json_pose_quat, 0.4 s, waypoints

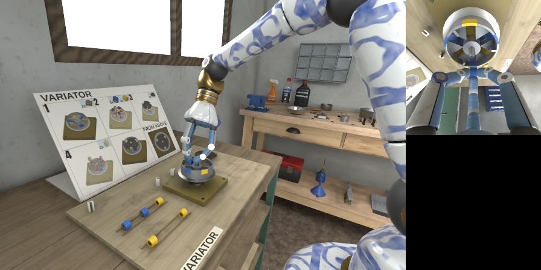R 504 -46 120, 0 43 -90, -84 49 24, 8, tips 0 -14 146, 12 8 146, -6 4 143. Base. Camera 218 374 356, 49 -81 -32, -85 -53 5
{"arm": {"position": [0.504, -0.046, 0.120], "rotation": [0.105, -0.467, 0.856, 0.195], "gripper": 0.008, "thumb": [0.000, -0.014, 0.146], "index": [0.012, 0.008, 0.146], "middle": [-0.006, 0.004, 0.143]}, "base": [0.000, 0.000, 0.000]}

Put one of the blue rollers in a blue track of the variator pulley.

{"arm": {"position": [0.505, -0.053, 0.115], "rotation": [0.113, -0.485, 0.845, 0.196], "gripper": 0.000, "thumb": [0.000, -0.008, 0.144], "index": [0.005, -0.001, 0.141], "middle": [-0.005, 0.003, 0.142]}}
